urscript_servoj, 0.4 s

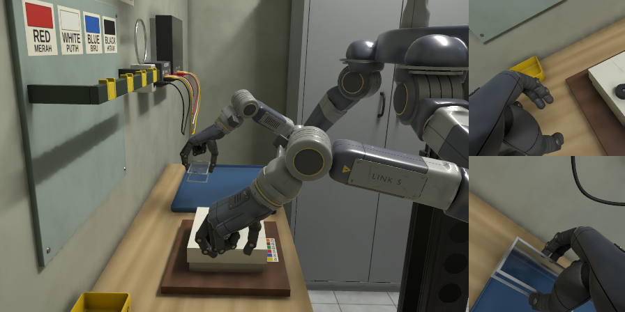R joints 39 44 -62 101 18 -83 35, 560 -169 131, 11 0 -99, 99 -3 11, 53, tips 15 12 124, 24 79 125, 6 80 125, -10 42 56, -22 42 51. L joints 90 67 -84 103 76 -61 12, 463 349 140, 0 -26 -97, -100 2 0, 44, tips 15 -17 124, 23 -76 125, 6 -76 125, -10 -40 66, -21 -39 60. Torso joints 594. Base. Camera 468 980 483, -1 -96 -26, -100 1 2
servoj([0.6834, 0.7723, -1.0751, 1.7685, 0.3128, -1.4403, 0.6059]) # right
rq_move(115) # right
set_thumb([0.015, 0.012, 0.124]) # right
set_index([0.024, 0.079, 0.125]) # right
set_middle([0.006, 0.080, 0.125]) # right
set_ring([-0.010, 0.042, 0.056]) # right
set_little([-0.022, 0.042, 0.051]) # right
servoj([1.5674, 1.1677, -1.4620, 1.7898, 1.3291, -1.0723, 0.2108]) # left
rq_move(137) # left
set_thumb([0.015, -0.017, 0.124]) # left
set_index([0.023, -0.076, 0.125]) # left
set_middle([0.006, -0.076, 0.125]) # left
set_ring([-0.010, -0.040, 0.066]) # left
set_little([-0.021, -0.039, 0.060]) # left
set_torso([0.594])
set_base([0.000, 0.000, 0.0000])

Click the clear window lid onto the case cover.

servoj([0.6741, 0.4387, -1.3001, 1.9796, -0.2508, -1.1681, 0.8960]) # right
rq_move(154) # right
set_thumb([0.017, 0.035, 0.121]) # right
set_index([0.023, 0.067, 0.124]) # right
set_middle([0.006, 0.070, 0.123]) # right
set_ring([-0.011, 0.043, 0.056]) # right
servoj([1.5678, 1.1656, -1.4639, 1.7886, 1.3278, -1.0704, 0.2090]) # left
set_torso([0.596])
set_base([0.000, 0.000, -0.0001])
